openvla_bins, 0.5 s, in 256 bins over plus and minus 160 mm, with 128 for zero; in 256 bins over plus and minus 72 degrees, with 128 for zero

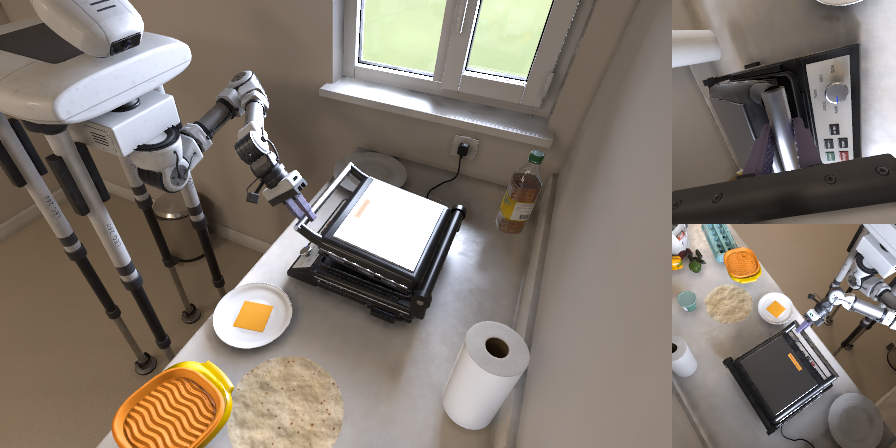R -74 -16 1042, 58 76 29, -67 25 69, 23. Camera 880, 1 -74 -68

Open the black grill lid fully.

161 75 57 116 144 110 49
